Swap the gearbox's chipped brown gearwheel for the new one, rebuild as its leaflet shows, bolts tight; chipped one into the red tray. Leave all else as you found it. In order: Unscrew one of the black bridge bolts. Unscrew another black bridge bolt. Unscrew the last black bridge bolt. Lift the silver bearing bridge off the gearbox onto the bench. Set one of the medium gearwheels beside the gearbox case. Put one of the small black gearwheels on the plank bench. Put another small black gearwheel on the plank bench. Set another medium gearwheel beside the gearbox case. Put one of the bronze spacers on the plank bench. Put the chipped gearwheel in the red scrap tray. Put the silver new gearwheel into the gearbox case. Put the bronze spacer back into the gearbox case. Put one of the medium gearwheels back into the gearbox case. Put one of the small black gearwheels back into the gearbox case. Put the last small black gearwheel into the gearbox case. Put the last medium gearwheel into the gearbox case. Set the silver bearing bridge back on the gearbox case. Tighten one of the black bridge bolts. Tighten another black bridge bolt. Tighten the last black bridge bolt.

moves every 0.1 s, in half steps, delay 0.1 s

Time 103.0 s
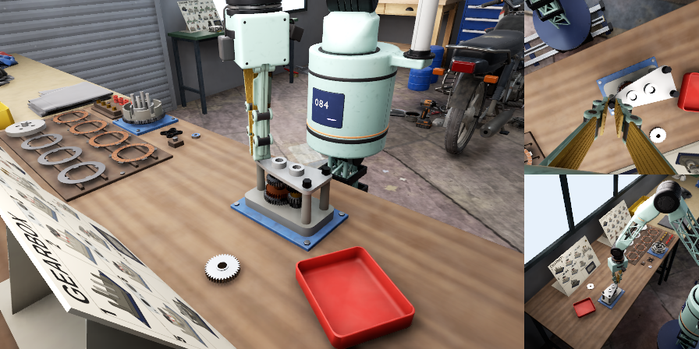C530 R498574402500600500528500404020e525387455

R500498498502512500500
R500500498502542500500
R500500500500570500500
R500500502500584500500
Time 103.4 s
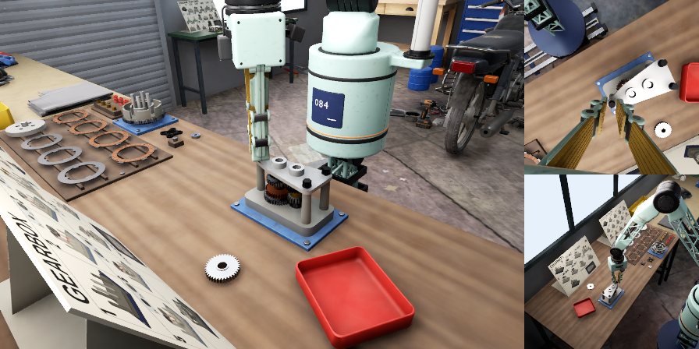C530 R498574402500600500510500400022e525387454

R500500502500586500500
R500500500500586500500
R500500500500586500500
R500500500500586500500
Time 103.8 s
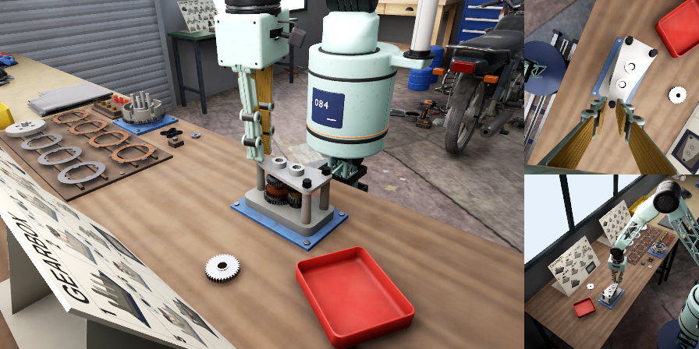C530 R498574402500600500450500413022e525387455

R500500500500586500500
R500500500500586500500
R500500500500586500500
R500500500500586500500
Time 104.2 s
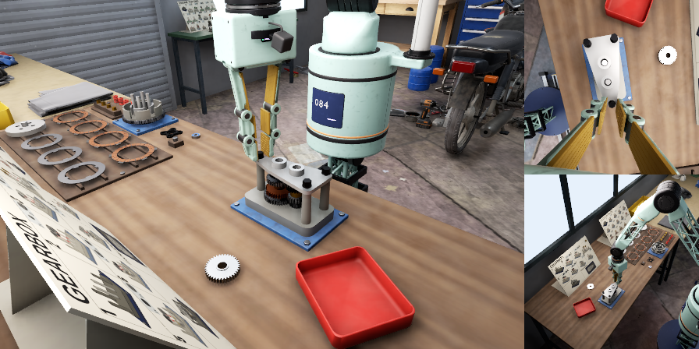C530 R498574402500600500409500459022e525387455

R500500500500586500500
R500500500500584500500
R500500498500584500500
R500500500500586500500
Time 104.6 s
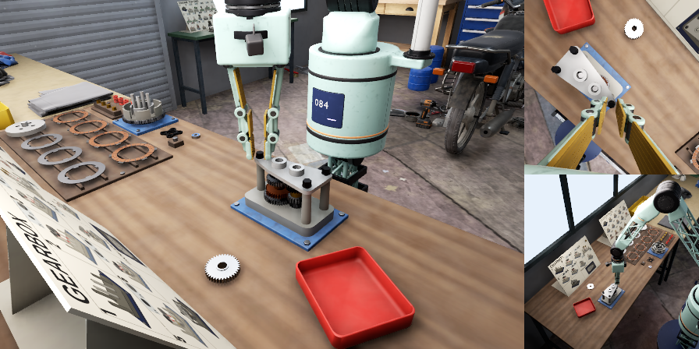C530 R498574402500600500402500519022e525387455

R500500500500586500500
R500500500500586500500
R500500500500584500500
R502500500500586500500
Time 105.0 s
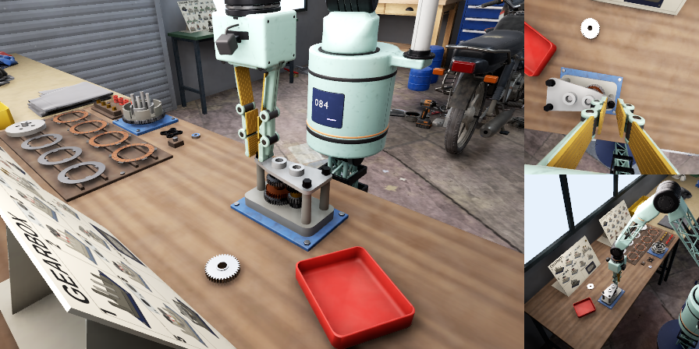C530 R498574402500600500432500573022e525387455

R500500500500586500500
R500500500500584500500
R500500500500584500500
R500500500500586500500
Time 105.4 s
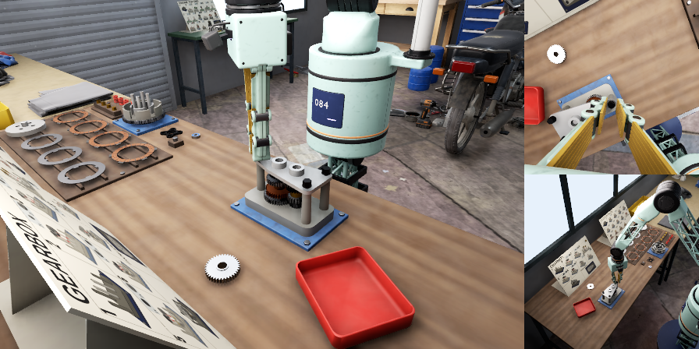C530 R498574402500600500486500599022e525387455

R500500500500586500500
R500500500500586500500
R500500500500586500500
R500500500500584500500
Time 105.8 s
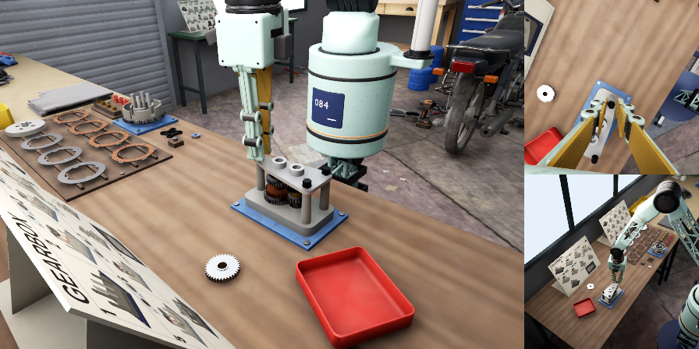C530 R498574402500600500547500588022e525387455

R500500500500584500500
R500500500500586500500
R500500500500586500500
R500500500500586500500
